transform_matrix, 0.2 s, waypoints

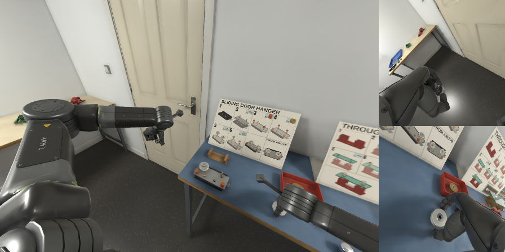R 488 -121 14, 0 0 -100, 94 -35 0, 61, tips 15 9 124, 24 85 126, 6 85 125, -10 40 66, -22 39 60. L 436 461 138, 1 0 -100, -21 -98 0, 11, tips 18 -28 106, 18 -64 108, 7 -45 65, -10 -42 57, -22 -41 52. Base. Camera 78 48 576, 71 44 -55, 52 -85 -1
right matrix: 0.346 0.938 0.000 0.488 0.938 -0.346 -0.001 -0.121 -0.001 0.000 -1.000 0.014; gripper: 0.061; thumb: 0.015 0.009 0.124; index: 0.024 0.085 0.126; middle: 0.006 0.085 0.125; ring: -0.010 0.040 0.066; little: -0.022 0.039 0.060
left matrix: 0.977 -0.211 0.006 0.436 -0.211 -0.977 0.002 0.461 0.005 -0.003 -1.000 0.138; gripper: 0.011; thumb: 0.018 -0.028 0.106; index: 0.018 -0.064 0.108; middle: 0.007 -0.045 0.065; ring: -0.010 -0.042 0.057; little: -0.022 -0.041 0.052
base: 0.000 0.000 0.000

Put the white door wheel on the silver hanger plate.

right matrix: 0.346 0.938 -0.005 0.487 0.938 -0.346 -0.001 -0.121 -0.003 -0.004 -1.000 0.013; gripper: 0.053; thumb: 0.015 0.015 0.124; index: 0.024 0.081 0.126; middle: 0.006 0.080 0.125; ring: -0.010 0.040 0.065; little: -0.021 0.039 0.060
left matrix: 0.977 -0.211 0.005 0.436 -0.211 -0.977 0.002 0.461 0.005 -0.003 -1.000 0.138; gripper: 0.008; thumb: 0.018 -0.030 0.105; index: 0.018 -0.061 0.107; ring: -0.010 -0.042 0.058; little: -0.021 -0.041 0.052
